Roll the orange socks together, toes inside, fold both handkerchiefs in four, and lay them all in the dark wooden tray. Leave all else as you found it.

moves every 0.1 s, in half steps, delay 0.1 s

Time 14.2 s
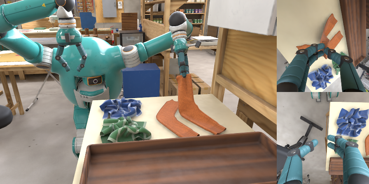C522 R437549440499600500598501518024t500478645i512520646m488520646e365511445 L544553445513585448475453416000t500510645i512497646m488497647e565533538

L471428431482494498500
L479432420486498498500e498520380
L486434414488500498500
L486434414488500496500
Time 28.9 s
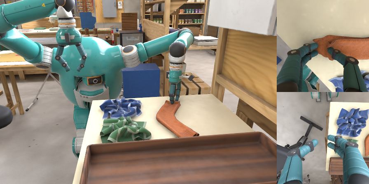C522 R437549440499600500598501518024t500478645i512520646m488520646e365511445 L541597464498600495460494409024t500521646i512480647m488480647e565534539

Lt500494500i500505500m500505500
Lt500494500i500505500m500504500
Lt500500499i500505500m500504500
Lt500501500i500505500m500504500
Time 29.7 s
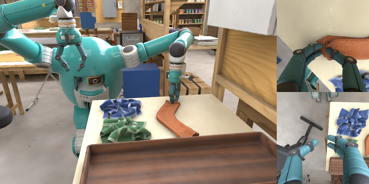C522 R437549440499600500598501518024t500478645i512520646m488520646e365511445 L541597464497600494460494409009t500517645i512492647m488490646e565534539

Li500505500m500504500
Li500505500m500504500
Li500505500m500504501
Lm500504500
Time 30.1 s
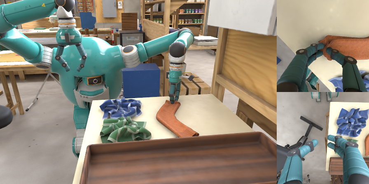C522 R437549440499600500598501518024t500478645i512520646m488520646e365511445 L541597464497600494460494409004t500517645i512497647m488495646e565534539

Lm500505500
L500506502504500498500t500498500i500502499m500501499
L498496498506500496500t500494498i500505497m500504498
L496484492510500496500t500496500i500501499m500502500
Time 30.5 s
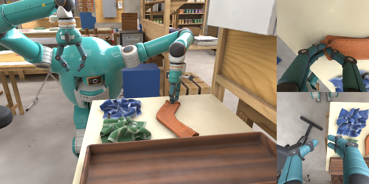C522 R437549440499600500598501518024t500478645i512520646m488520646e365511445 L541596464499600496460496409000t500516645i512500646m488498646e565535537

L492466480518500492500t500496500
L489452468526500488500t500497501i500500501
L485460460532500487500t500496500
L481476456536500485500t500495500i500501500e482528368
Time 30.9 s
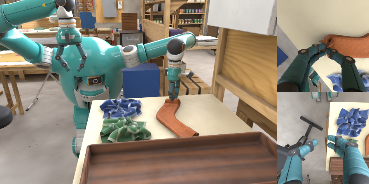C522 R437549440499600500598501518024t500478645i512520646m488520646e365511445 L539589460504599510460511409000t500514646i512499647m488499647e566541518

L479488454534502485500t500494500e468502379
L479496456530502485500e458472399
L481506460528500487500t500493499e453460417
L483510460528500487500t500495498i500505498m500503499e447462421
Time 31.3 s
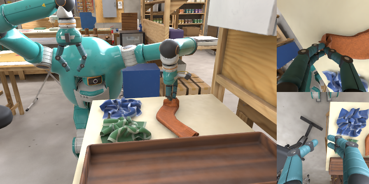C522 R437549440499600500598501518024t500478645i512520646m488520646e365510445 L534587449516592537462540416000t500511647i512497648m488498647e558538495

L485518458524500488500t500490496i500509496m500507497e445476423
L485526458520500490500t500486493i500512494m500511495e447488431
L487524466514500492500t500485492i500513493m500512494e457496447
L490518478506500496500e473500468
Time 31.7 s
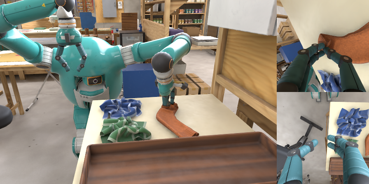C522 R437549440499600500598501518024t500478645i512520646m488520646e365511445 L531591442522584550466555424000t500508646i512497648m488502646e546534480

L496510490502500500500m500507496e488498488
Lt500487494
hold
hold
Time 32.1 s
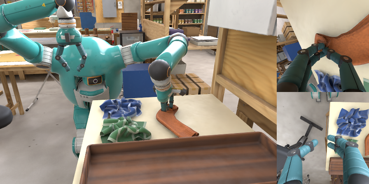C522 R437549440499600500598501518024t500478645i512520646m488520646e365511445 L531592440523583552466556425000t500508645i512497648m488503645e545534479

hold
Lt500489494i500511494m500505497
Lt500498498i500501497m500495500
Lt500509500i500489499m500484501
Lt500513500i500484499m500479501
Lt500514501i500482500m500483501
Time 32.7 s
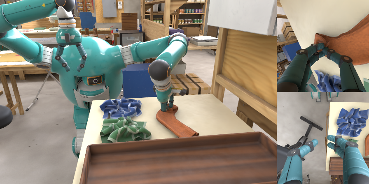C522 R437549440499600500598501518024t500478645i512520646m488520646e365511445 L531592440523583552466556425000t500511645i512493646m488496645e545534479

Lt500508501i500489500m500488501
Li500496500
hold
L498498498498500500500
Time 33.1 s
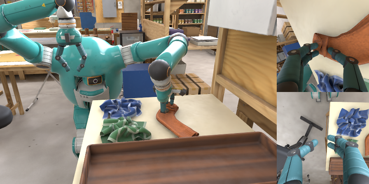C522 R437549440499600500598501518024t500478645i512520646m488520646e365511445 L531592440523583552466556425024t500521646i512480646m488481646e545534479

L496492494496500502500
L496480492488500506500e502476514
L498466492476500510500e515466536
L502458504464500515500e539472565
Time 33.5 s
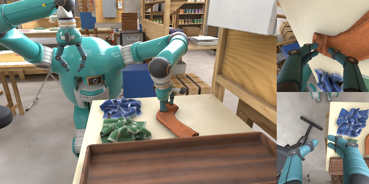C522 R437549439499600500598501518024t500478645i512520646m488520646e365511445 L530590438520587546465550421024t500522646i512480646m488480647e546530482

L510462524454500521500
L517472544448500523500
L523484556448500523500
L525492556454500521500
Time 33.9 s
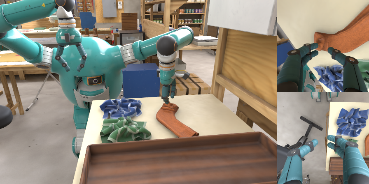C522 R437549440499600500598501518024t500478645i512520646m488520646e365511445 L532583444506599513459514410024t500522646i512480646m488480647e561530509

L519496544468500515500
L512498526482500510500
L504500510492500504500
hold
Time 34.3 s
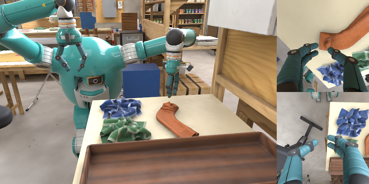C522 R437549440499600500598501518024t500478645i512520646m488520646e365511445 L536582452496599491459490409024t500522646i512480646m488480647e566535526

hold
L500512500504502500500t500498500i500502500m500502500
L502526500t500495498m500503499
L502542500506504498500t500498500m500502500
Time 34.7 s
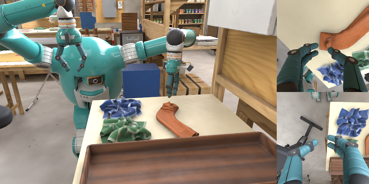C522 R437549440499600500598501518024t500478645i512520646m488520646e365511445 L536583452496600492458491409023t500521646i512481646m488481647e566535525

L504554500506504496500t500495498i500503499m500503499
L502550500504504498500t500501500i500501500m500500501
L500538500t500501500m500499500
L500524500t500502501i500499501
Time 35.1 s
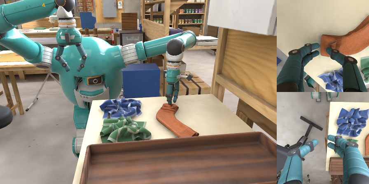C522 R437549440499600500598501518024t500478645i512520646m488520646e365511445 L536594452497600495456495410018t500517644i512483646m488483646e566536524

L500514500
L500508500
Lt500502501
Lt500503502
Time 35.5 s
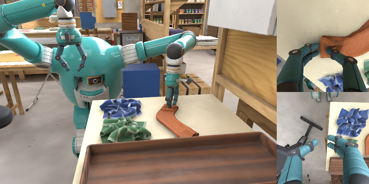C522 R437549440499600500598501518024t500478645i512520646m488520646e365511445 L536596451497600494456494410018t500517645i512482647m488482646e566537524

L502506502t500504502
hold
Lt500504502
Lt500504502
Lt500502502i500502500m500501501
Lt500497501i500506500m500504501
Lt500496500m500505500
Lt500495500i500506500m500506500
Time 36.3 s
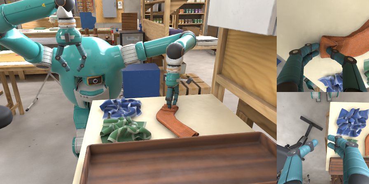C522 R437549440499600500598501518024t500478645i512520646m488520646e365511445 L536596451497600494456493410015t500516645i512484647m488483647e566537524

Lt500495500i500506500m500506500
Lt500501500i500506500m500506500
Li500506499m500506499
Li500506499m500506499
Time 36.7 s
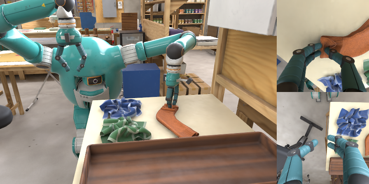C522 R437549440499600500598501518024t500478645i512520646m488520646e365511445 L536596451497600494456493410006t500513645i512491647m488490647e566537524

Li500506500m500506500
Lm500505500
Li500505500m500505500
Lt500500501i500502499m500501499
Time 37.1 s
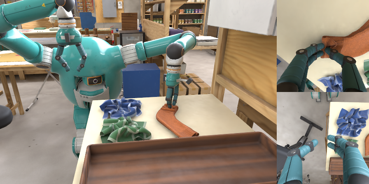C522 R437549440499600500598501518024t500478645i512520646m488520646e365511445 L536596451497600494456494410001t500515645i512497647m488496647e566537524

Lt500495499i500505498m500504498
Lt500490497i500508496m500507496
Lt500488495i500509495m500509496
L498496498506500496500
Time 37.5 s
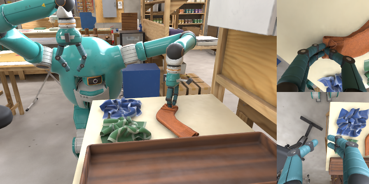C522 R437549440499600500598501518024t500478645i512520646m488520646e365511445 L536596452498600495456494410000t500512644i512499646m488499645e566537524

L496484492514498494500
L490466478524496490500
L487452466534496485500
L481454454544494479500e444462367
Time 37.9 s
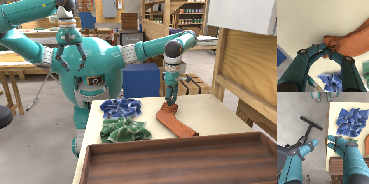C522 R437549440499600500598501518024t500478645i512520646m488520646e365511445 L535589448504599511458512410000t500512644i512499646m488499645e562533510

L475468444554492475500
L475486446552492477500
L479502454546494481500e408492382
L485510460540496483500e402488402
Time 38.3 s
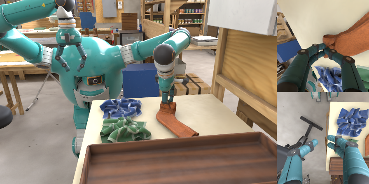C522 R437549439499600500598501518024t500478645i512520646m488520646e365511445 L530586438518586548468551420000t500512644i512499646m488499645e544529480

L487512462534496485500e396488414
L489518464528496489500e393496424
L491522466524496490500e385506430
L493522472518498492500e403520444
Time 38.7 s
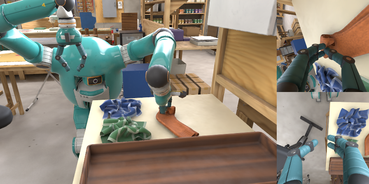C522 R437549440499600500598501518024t500478645i512520646m488520646e365511445 L527589431523570567476571434000t500511644i512499646m488499645e520528463

L494516478510500494500e433524463
L498512490504500496500e464516479
hold
L500500500
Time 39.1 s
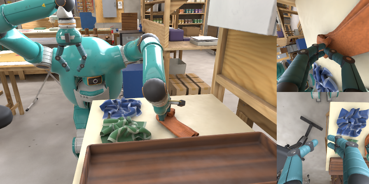C522 R437549440499600500598501518024t500478645i512520646m488520646e365511445 L526591428525566571478575438000t500511644i512499646m488499645e510532458

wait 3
Lt500491497i500507497m500506497
Lt500498499i500498499m500497499
Lt500507501i500485501m500485501
Lt500512501i500480500m500480501
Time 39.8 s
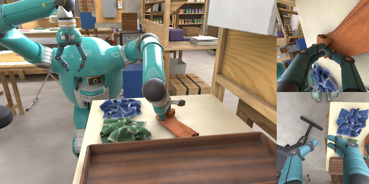C522 R437549440499600500598501518024t500478645i512520646m488520646e365511445 L526591428525566570478575437000t500511644i512496646m488496645e511531458

Lt500513502i500480501m500481502
Lt500507501i500488501m500489501
hold
Li500499500
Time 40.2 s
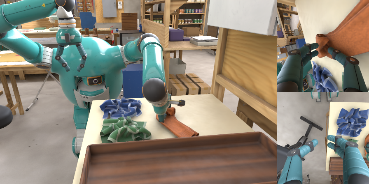C522 R437549440499600500598501518024t500478645i512520646m488520646e365511445 L526591428525566570478575437028t500523645i512478647m488479647e511531458

L500498498
L498492492496500502500
L496484488486502506500e518482510
L496470488474504512500e543456535
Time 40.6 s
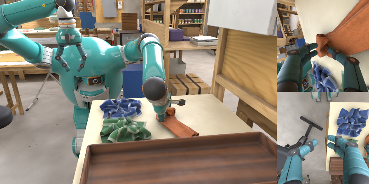C522 R437549439499600500598501518024t500478645i512520646m488520646e365511445 L526590426524570567476572434028t500523645i512478647m488478647e512530459

L500462496462504515500e569436557
L502462508452504517500e599436584
L506470522446502519500e622454608
L511480536444500521500e636486626
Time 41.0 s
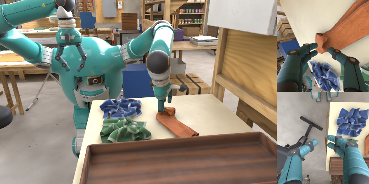C522 R437549440499600500598501518024t500478645i512520646m488520646e365511445 L526582427516591539467542415028t500523645i512478647m488478647e532518476

L513490544444498521500e634520636
L515494548446496521500e618546634
L513496544454496519500e592556622
L509498534466496515500e556548587
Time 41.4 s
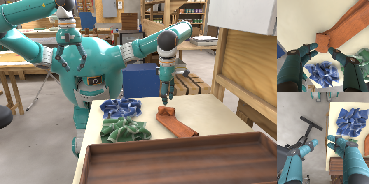C522 R437549440499600500598501518024t500478645i512520646m488520646e365511445 L529580435501600500466500406028t500523645i512478647m488478647e557525504

L506500520480498510500e531532557
L504500508
hold
L500502500500500500500
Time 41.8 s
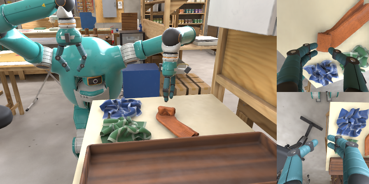C522 R437549440499600500598501518024t500478645i512520646m488520646e365511445 L530580437497599491467490406028t500523645i512478647m488478647e561529511

hold
L500500502
L500504502
L500516504502498500500
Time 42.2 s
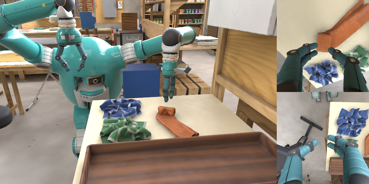C522 R437549440499600500598501518024t500478645i512520646m488520646e365511445 L530581438497599490467490406028t500523645i512478647m488478647e561529512

L500534508504496498500
L500550510506494498500
L500556512506494498500
L500550510504496500500
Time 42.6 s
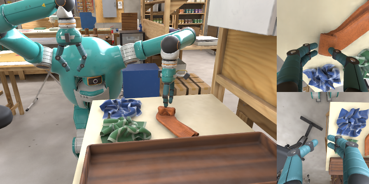C522 R437549440499600500598501518024t500478645i512520646m488520646e365511445 L530590440498600494470494405028t500523645i512478647m488478647e562531511

L500538506502498500500
L500524502502498500500
L500514500
L500508500
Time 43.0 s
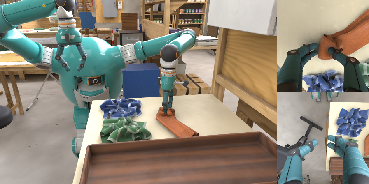C522 R437549440499600500598501518024t500478645i512520646m488520646e365511445 L530596440498600495472495404027t500523645i512478647m488478647e562533511

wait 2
Lt500496501i500505500m500506500
hold
Li500505500
Lt500501500i500505500m500506500
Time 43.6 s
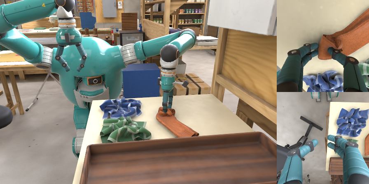C522 R437549440499600500598501518024t500478645i512520646m488520646e365511445 L529595440498600494472494404021t500520646i512482647m488482647e562533511

Lt500501500i500505500m500506500
Li500505500m500506500
Li500505500m500506500
Li500505500m500506499
